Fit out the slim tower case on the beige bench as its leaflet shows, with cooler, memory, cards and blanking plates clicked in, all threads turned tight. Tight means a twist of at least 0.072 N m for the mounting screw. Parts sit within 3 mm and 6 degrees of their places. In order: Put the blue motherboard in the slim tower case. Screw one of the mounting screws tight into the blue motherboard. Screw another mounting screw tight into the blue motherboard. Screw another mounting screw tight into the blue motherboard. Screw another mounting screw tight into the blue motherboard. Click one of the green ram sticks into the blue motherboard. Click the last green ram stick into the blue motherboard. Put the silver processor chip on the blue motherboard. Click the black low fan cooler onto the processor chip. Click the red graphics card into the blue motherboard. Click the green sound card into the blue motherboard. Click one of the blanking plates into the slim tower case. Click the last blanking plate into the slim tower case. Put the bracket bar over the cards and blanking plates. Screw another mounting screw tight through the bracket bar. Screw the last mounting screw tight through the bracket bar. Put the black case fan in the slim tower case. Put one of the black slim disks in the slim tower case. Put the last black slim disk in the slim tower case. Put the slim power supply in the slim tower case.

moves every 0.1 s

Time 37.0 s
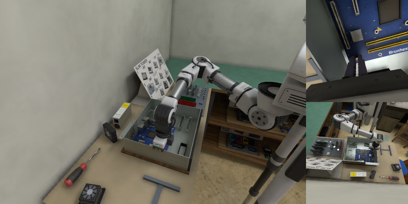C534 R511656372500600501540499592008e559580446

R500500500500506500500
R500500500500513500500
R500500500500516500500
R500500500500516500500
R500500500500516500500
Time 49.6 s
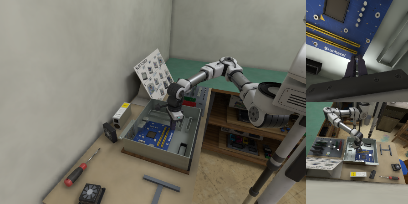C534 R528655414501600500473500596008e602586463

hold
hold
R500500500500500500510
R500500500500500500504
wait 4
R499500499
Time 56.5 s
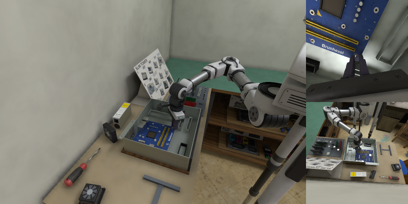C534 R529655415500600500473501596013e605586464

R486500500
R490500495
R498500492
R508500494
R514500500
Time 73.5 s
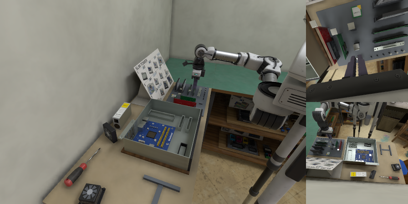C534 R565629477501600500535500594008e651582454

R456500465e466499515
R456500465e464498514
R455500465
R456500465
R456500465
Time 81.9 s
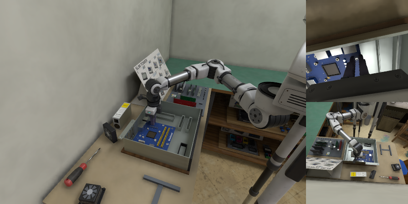C534 R501656424501600500535500594012e583588460

hold
R494500499
R491500497
R500501494500501500500
R511500492
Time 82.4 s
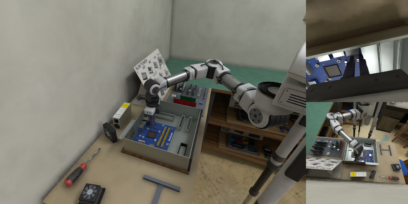C534 R500656424501600500535499594013e582588459

R514500497
R508500505
R496500510
R486500509
R486500503
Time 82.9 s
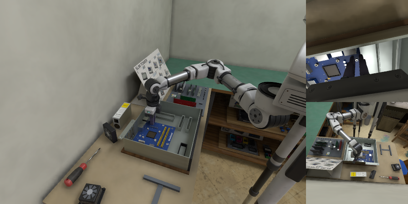C534 R500656425501600499535501594012e583588460

R493500494
R505500489
R514500490
R514500497
R508500505
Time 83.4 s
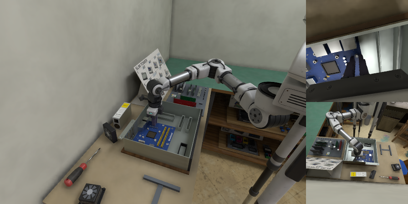C534 R503656423501600500535500594012e584587460

R496500510
R486500509
R485500503
R492500495501500500500
R505500490
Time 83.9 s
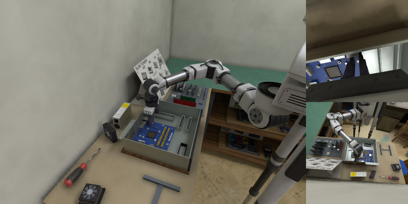C534 R499656424501600500535500594013e581588459

R514500490
R515500496
R508500505
R495500510
R485500510
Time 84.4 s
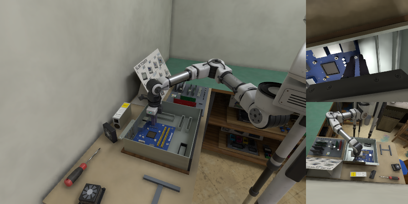C534 R502656425501600499535500594013e584587460

R485500503
R492500495
R505500489
R515500490e509503503
R514500497e512504504
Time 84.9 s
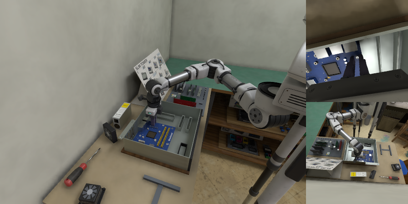C534 R503656423501600501535499594012e583588460

R507500505e510502503
R495500510
R486500509
R486500503
R493500494
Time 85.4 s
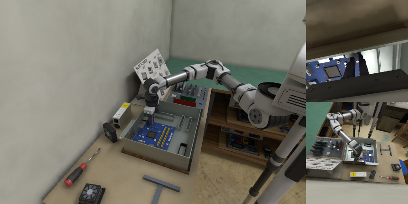C534 R499656425501600499535500594012e582589459

R505500490
R514500490
R514500497
R507500505
R495500510
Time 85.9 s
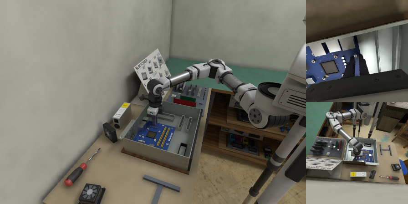C534 R503656424501600500535500594013e585588460

R486500510
R491500504
R501501497
R504501496
hold
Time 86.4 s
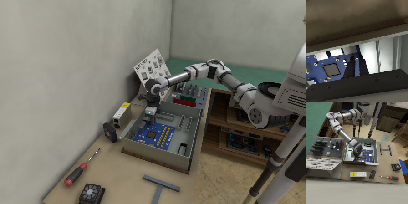C534 R501656424501600500535500594012e583588460

hold
hold
R494500498
R491500496
R501500494
R511500492
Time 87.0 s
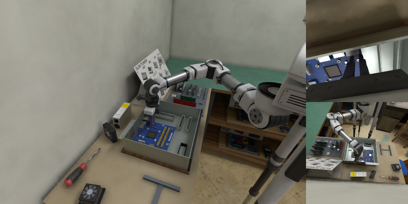C534 R500656424501600501535499594013e582588459

R513500497
R507500505
R495500510
R486500509
R486500502
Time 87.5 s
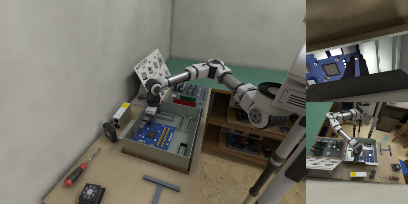C534 R500656425501600499535500594012e583588459

R493500494
R505500489
R514500490
R514500497
R507500505
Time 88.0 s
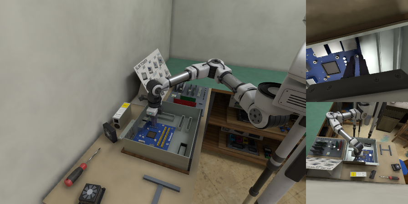C534 R503656423501600500535499594012e584587460

R495500510
R487500509
R492500504
R501501497501498500500
R504501496500483500500
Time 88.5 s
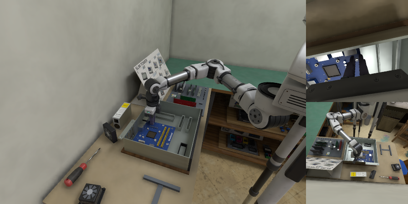C534 R501655425501600500534500594012e583588459

R502501497500467500500
R500500499500460500500
R500500499500461500500
R500500500500475500500
hold
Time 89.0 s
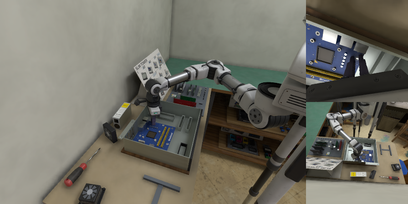C534 R501656424501600500476500597012e583589460

hold
R500500500500500500488
hold
hold
hold
hold
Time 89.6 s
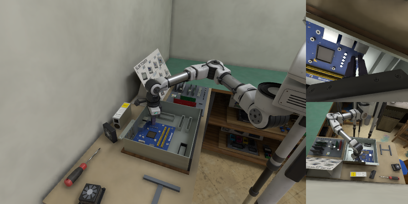C534 R501656424501600500475500597008e583589460

hold
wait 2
R500500500500505500500
R500500500500511500500
R500500500500513500500
R500500500500512500500e499503500
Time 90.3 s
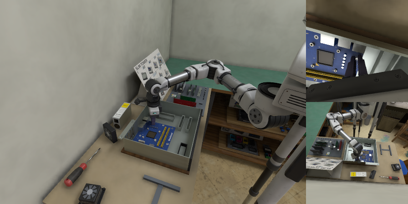C534 R501656424501600500489500599008e583589460

R500500500500510500500
R500500500500507500500
R500500500500505500500
R500500500500504500500
R500500500500504500500
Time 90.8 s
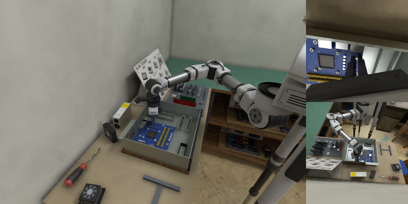C534 R501656424501600500499500600008e583589460

R500500500500504500500
R500500500500505500500
R500500500500505500500
R500500500500504500500
R500500500500504500500
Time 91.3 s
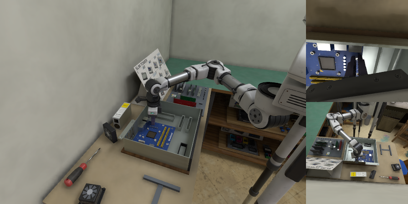C534 R501656424501600500507500600008e583589460

R500500500500505500500
R500500500500505500500
R500500500500508500500
R500500500500511500500
R500500500500509500500
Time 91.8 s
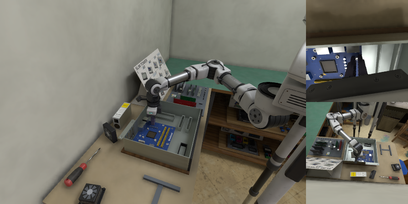C534 R501656424501600500521500598008e583589460

R500500500500506500500
R500500500500505500500
R500500500500505500500
R500500499500504500500
R500500500500499500500
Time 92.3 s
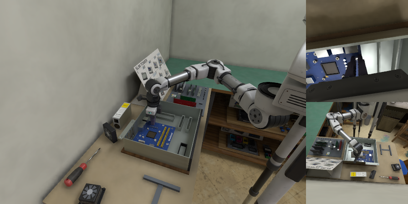C534 R501656424501600500528500596008e583588460

R500500500500498500500
hold
hold
hold
R500500500500506500500
R500501500500513500500
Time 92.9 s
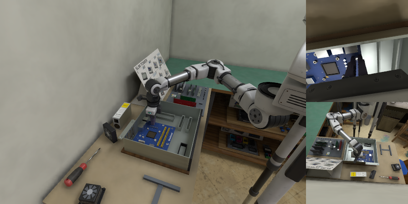C534 R501656424501600500532500595008e583588460

R500501500500516500500
R500501500500516500500
R500501500500516500500
R500501500500517500500
R500501500500517500500
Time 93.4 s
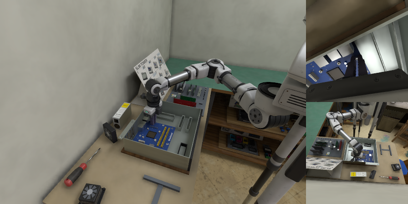C534 R501656424500600500558500581008e583587460

R500501500500516500500
R500501500500516500500
R500501500500516500500
R500501500500516500500
R500501500500515500500
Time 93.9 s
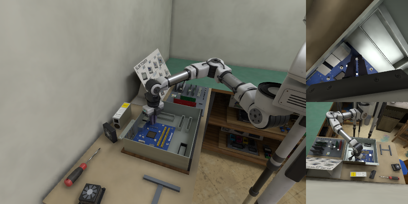C534 R501656424500600500579500561008e583586459

R500501500500510500500
hold
hold
R500501500500500500510
R500501500500500500504
hold
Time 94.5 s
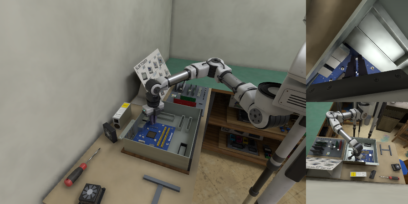C534 R501656424500600500583500556008e583586459

hold
hold
hold
hold
hold
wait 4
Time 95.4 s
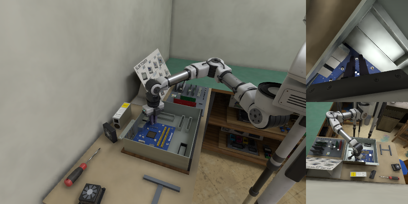C534 R501656424501600500583500556012e583586459

R500488500
R500474500
R500458500
R503451503500499500507
R514453511500497500500
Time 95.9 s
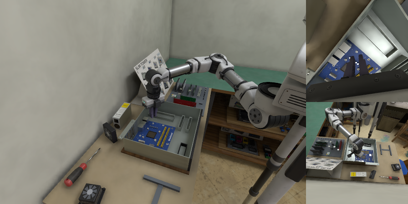C534 R502640425500600500582500557012e585578458

R526463521500496500500e531487504
R535479530500494500500
R540492535500492499500
R543499536500492499500
R543500536500493500500
